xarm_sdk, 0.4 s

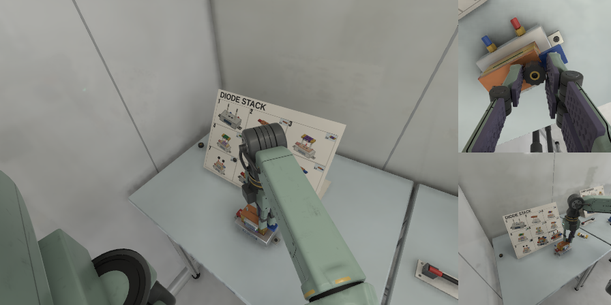R 556 -19 98, -1 0 -100, -35 -94 0, 24. Base. Camera 322 -221 612, 45 59 -67, 72 -68 -11
arm.set_servo_cartesian([556.4, -19.3, 97.9, 179.8, 0.3, -20.7])
arm.set_gripper_position(171)
base.move(0.0, 0.0, 0.0)

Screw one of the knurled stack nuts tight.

arm.set_servo_cartesian([558.6, -19.1, 97.9, 180.2, 0.2, -55.5])
arm.set_gripper_position(101)
